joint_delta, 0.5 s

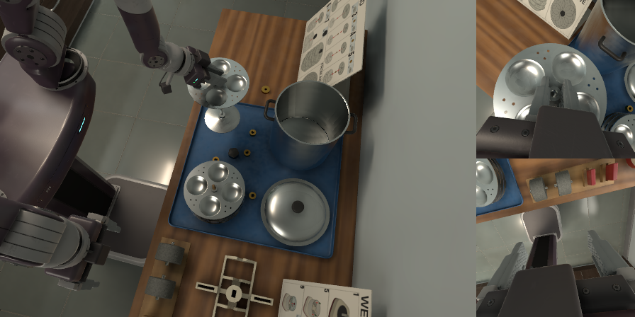R joints 2 3 10 129 0 38 -2, 333 -196 341, 0 0 -100, 0 -100 0, 94. L joints 16 17 38 124 16 -41 -1, 416 337 231, 57 36 -73, 53 -85 0, 20. Torso joints 827. Base. Camera 606 -194 971, -10 37 -92, 97 24 0

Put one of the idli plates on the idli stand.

L500522514484493481509480 B500500500
